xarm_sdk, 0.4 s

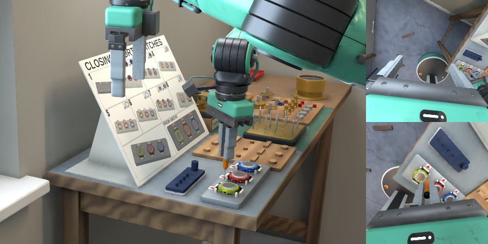R 492 -70 97, 1 0 -100, 63 -78 1, 11. L 629 217 309, 0 0 -100, 0 -100 0, 110. Base. Camera 373 1141 545, 17 -94 -30, -98 -19 4
right.set_servo_cartesian([492.4, -70.1, 96.6, 179.7, -0.2, 38.9])
right.set_gripper_position(88)
left.set_servo_cartesian([629.1, 217.0, 308.7, -180.0, 0.1, 0.0])
left.set_gripper_position(850)
base.move(0.0, 0.0, 0.0)

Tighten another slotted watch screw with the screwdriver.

right.set_servo_cartesian([494.4, -69.5, 96.8, 179.7, -0.2, 49.4])
right.set_gripper_position(0)
left.set_servo_cartesian([629.2, 217.3, 308.5, -180.0, 0.2, 0.0])
